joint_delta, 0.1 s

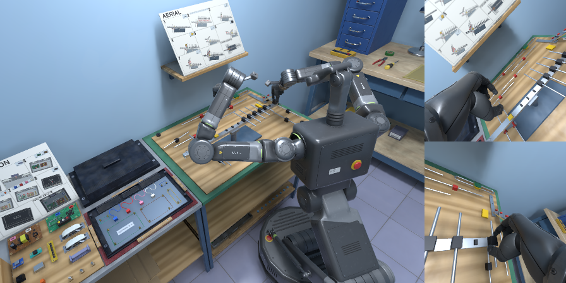R joints 124 16 -98 99 75 -85 92, 531 3 953, 0 0 -100, 99 -13 1, 13, tips 15 28 124, 15 66 125, 6 45 63, -10 43 56, -22 42 51. L joints 143 80 -74 121 95 -106 45, 360 360 1122, 10 0 -99, -99 -10 -10, 15, tips 15 -26 124, 16 -68 125, 6 -44 74, -10 -40 66, -22 -40 60. Torso joints 170. Base. Camera -572 654 1739, 73 -17 -66, -28 -96 -6

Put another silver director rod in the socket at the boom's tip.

R503499503498503497498502t500499500i500502500m500500500r500500500l500500500 L500500500500500500500499t500500500i500500500m500500500r500500499l500500500 B500500500
